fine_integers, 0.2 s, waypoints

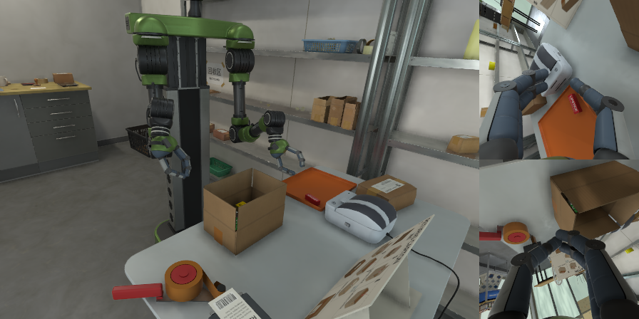R 509 -273 257, 45 38 -81, -20 92 33, 0, tips 0 -4 145, 12 4 146, -12 6 146. L 580 199 206, 81 22 -54, -38 -51 -77, 33, tips 0 26 145, 12 -24 146, -12 -25 146. Base. Camera 1298 -577 666, -76 52 -39, 55 84 4
50872,-27285,25747,-1542,25836,5086,0,0,-443,14456,1151,351,14642,-1151,592,14592,58032,19873,20623,-20838,10087,-9602,3321,0,2577,14505,1152,-2432,14635,-1151,-2477,14644,0,0,0

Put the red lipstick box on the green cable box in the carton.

50881,-27254,25751,-1500,25945,5061,0,0,-333,14411,1151,126,14561,-1151,581,14592,57914,22241,18842,-17485,13105,-9488,3263,0,2552,14511,1152,-2462,14638,-1152,-2404,14648,13,-1,-2
